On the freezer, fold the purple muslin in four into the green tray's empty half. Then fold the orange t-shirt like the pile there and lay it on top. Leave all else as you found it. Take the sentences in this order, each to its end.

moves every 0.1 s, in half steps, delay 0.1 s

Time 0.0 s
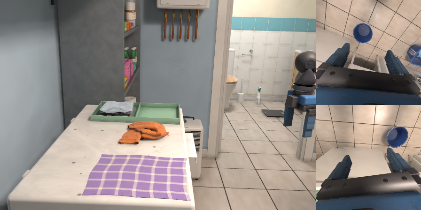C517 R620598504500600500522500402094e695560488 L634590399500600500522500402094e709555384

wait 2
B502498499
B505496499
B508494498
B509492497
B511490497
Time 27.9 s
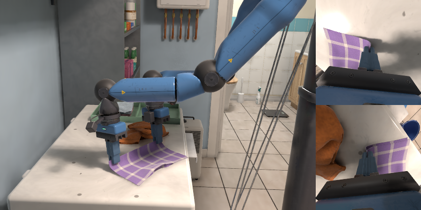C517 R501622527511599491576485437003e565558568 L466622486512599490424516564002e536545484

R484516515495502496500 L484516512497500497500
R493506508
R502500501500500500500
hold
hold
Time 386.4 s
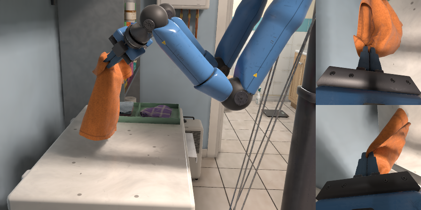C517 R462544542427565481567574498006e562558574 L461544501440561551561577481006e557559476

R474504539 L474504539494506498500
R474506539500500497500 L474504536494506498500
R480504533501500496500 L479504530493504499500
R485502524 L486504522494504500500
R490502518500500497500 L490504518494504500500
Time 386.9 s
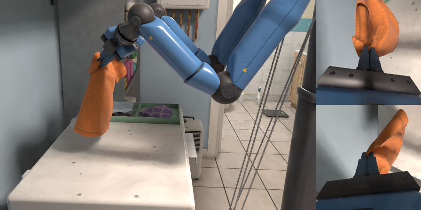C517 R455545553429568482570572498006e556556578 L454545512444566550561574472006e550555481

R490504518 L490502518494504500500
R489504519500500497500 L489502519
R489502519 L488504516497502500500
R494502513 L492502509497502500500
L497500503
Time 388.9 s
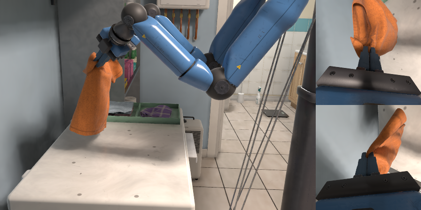C517 R452546558431570482571570498006e554555580 L450546517445567550560573467006e547553483

hold
hold
hold
hold
hold
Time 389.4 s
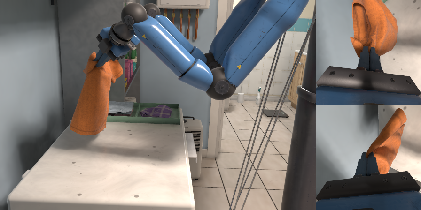C517 R452546558431570482571570498006e554555580 L450546517445567550560573467006e547553483

hold
hold
hold
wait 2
R504508498501502496500 L504516501497502497500
R507516498502502494500 L509534502497502495500
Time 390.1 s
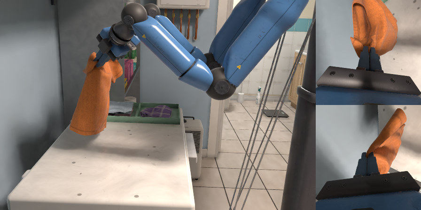C517 R452546558431570482572570497006e554555579 L450546517445568550560573467006e547554483

R510518498504502493500 L509540502498502493500
R510520498502502491500 L509540502497502495500
R508520499501502493500 L510540501497502495500
R510520498502502494500 L510540501497502495500
R518526497501502496500 L516536500498500496500
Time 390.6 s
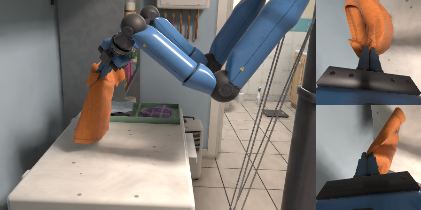C517 R454552557436575485576565497006e555556579 L453558517451572549563568464006e551556483

R527534500500500497500 L524536500498500496500
R531536501500500497500 L530536499
R531536501 L530536499500500497500
R531536501500500497500 L528536498
R531536498 L528538498
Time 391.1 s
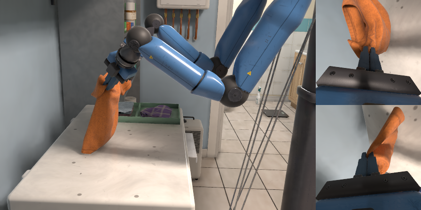C517 R461562557438577485578563497006e565560580 L459568517453574549565566463006e560560483

R531538498500500497500 L528538498500500497500
R530538499 L528536498
R533536499501500498500 L530536499
R537536500 L533538499
R537536500503502500500 L535536499
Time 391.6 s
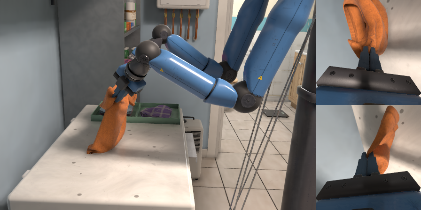C517 R470572557439578486579561497006e576564582 L467579517454574549566565463006e570564482

R538536499 L535536499
R538536499 L535536499
R538538499 L535536499
R537536500503502500500 L534536498
R537536500 L534536498
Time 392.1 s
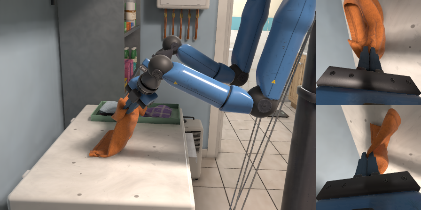C517 R480582556439578487579561497006e588567584 L477589517454574549566565463006e582567481

R535536499502500501500 L534534498
R535536499499500504500 L534534500
R538536499500500506500 L534534500
R537534500500500506500 L533534499
R535534499499500504500 L533534499499500502500
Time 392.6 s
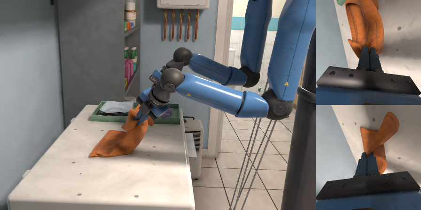C517 R490593556437577489577563498006e602568588 L486598516454574549566565463006e593568480

R535536499499500504500 L533534499
R535536499500500506500 L531534498
R535534499 L531534498
R533532499502500504500 L530530499502500501500
R530530499502502504500 L525526498500500503500
